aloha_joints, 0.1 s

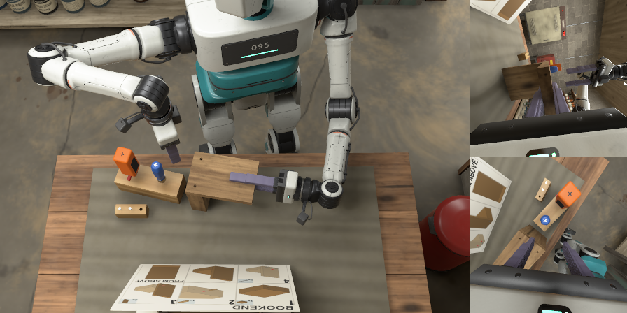R joints -37 115 68 121 -59 101 -43, 329 -284 252, 1 0 -100, -99 -15 -1, 75. L joints 40 -1 -27 69 106 -87 -164, 426 -139 162, -40 -92 0, 0 0 100, 20. Torso joints 383. Base. Camera 890 -201 1401, -39 6 -92, 22 97 -3
[0.698, -0.021, -0.474, 1.208, 1.845, -1.513, -2.869, 0.15, -0.649, 2.009, 1.180, 2.114, -1.024, 1.766, -0.758, 0.58, 0.383, 0.000, 0.000, 0.000]

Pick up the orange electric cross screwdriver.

[0.694, -0.022, -0.472, 1.207, 1.848, -1.512, -2.876, 0.00, -0.620, 1.907, 1.210, 2.115, -1.031, 1.878, -1.081, 0.58, 0.384, 0.000, 0.000, 0.000]
